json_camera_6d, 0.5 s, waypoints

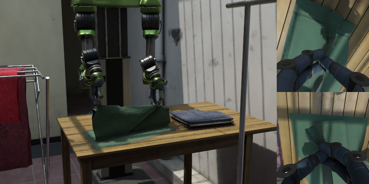R -197 53 1565, 2 98 18, -50 -14 85, 0, tips 0 0 143, 12 2 146, -12 1 145. L 102 68 1758, 2 98 18, 66 12 -74, 0, tips 0 4 146, 12 -6 148, -12 -6 147. Base. Camera 1328, -1 -98 -18
{"right": {"position": [-0.197, 0.053, 1.565], "rotation": [-0.864, 0.103, -0.493, -0.503, -0.143, 0.852], "gripper": 0.000, "thumb": [0.000, 0.000, 0.143], "index": [0.012, 0.002, 0.146], "middle": [-0.012, 0.001, 0.145]}, "left": {"position": [0.102, 0.068, 1.758], "rotation": [0.754, -0.129, 0.644, 0.657, 0.123, -0.744], "gripper": 0.000, "thumb": [0.000, 0.004, 0.146], "index": [0.012, -0.006, 0.148], "middle": [-0.012, -0.006, 0.147]}, "base": [0.000, 0.000, 0.000]}

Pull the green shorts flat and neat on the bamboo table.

{"right": {"position": [-0.235, -0.037, 1.637], "rotation": [-0.856, 0.102, -0.508, -0.518, -0.149, 0.842], "gripper": 0.000, "thumb": [0.000, 0.022, 0.129], "index": [0.012, -0.019, 0.134], "middle": [-0.012, -0.017, 0.135]}, "left": {"position": [0.078, 0.015, 1.808], "rotation": [0.783, -0.124, 0.609, 0.622, 0.133, -0.772], "gripper": 0.000, "thumb": [0.000, -0.024, 0.128], "index": [0.012, 0.018, 0.135], "middle": [-0.012, 0.017, 0.135]}, "base": [0.000, 0.000, 0.000]}
